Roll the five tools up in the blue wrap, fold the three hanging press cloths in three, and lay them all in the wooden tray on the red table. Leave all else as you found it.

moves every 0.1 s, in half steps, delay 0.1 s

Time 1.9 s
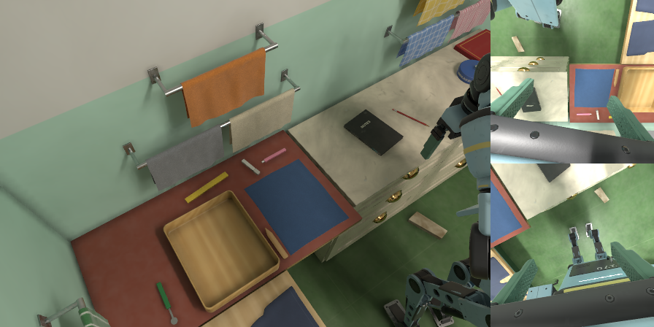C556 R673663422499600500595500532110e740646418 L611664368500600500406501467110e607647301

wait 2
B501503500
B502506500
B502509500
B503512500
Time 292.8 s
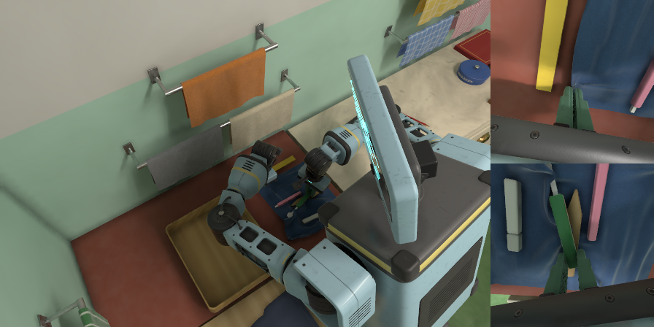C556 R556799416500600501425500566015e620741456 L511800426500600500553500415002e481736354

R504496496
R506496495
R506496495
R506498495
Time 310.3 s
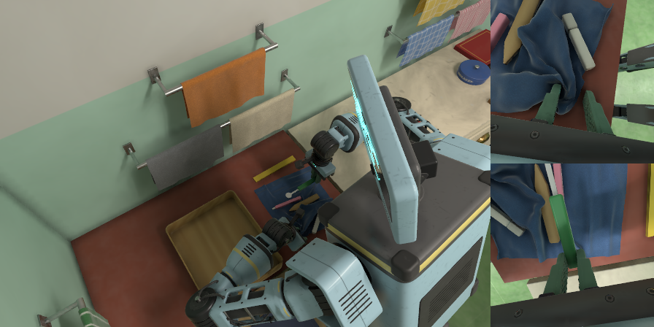C556 R559786424500600500447500585015e627737460 L545803374547583531553501415035e470750298

R473504530
R482504520
R491502509
hold
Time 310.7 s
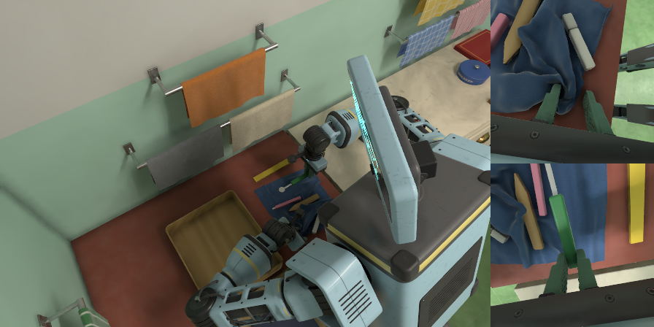C556 R554787430500600500447500585015e625736460 L545803374547583531553501415035e470750298

hold
R500508496500506500500
R501516490500512500500
R503522484500514500500
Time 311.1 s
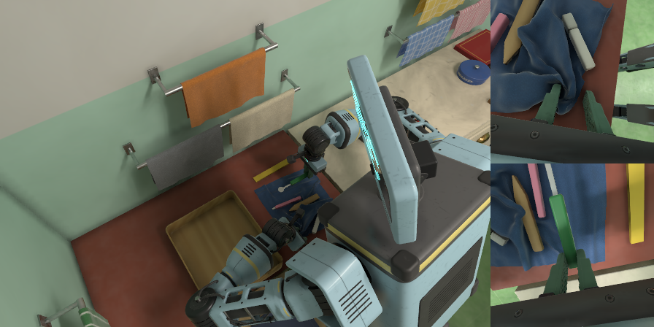C556 R554789429500600500449500586015e624736460 L545803374547583531553501415035e470750298

R500526482500514500500
R501532484500512500500
R503534486500510500500
R503532490
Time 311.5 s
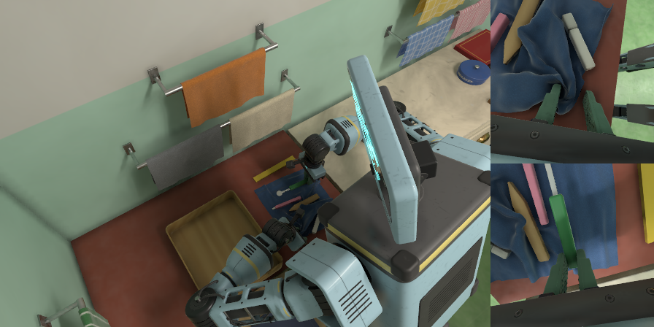C556 R554796425500600500459500591015e624741457 L545803374547583531553501415035e470750298

R501532492
R500526496
R502518498
R502510500
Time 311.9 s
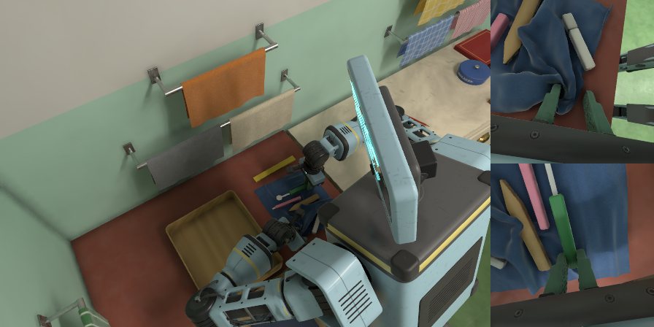C556 R555801424500600500459500591015e624744456 L545803374547583531553501415035e470750298

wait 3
R498500500
R498502500
R500504500
R500506500
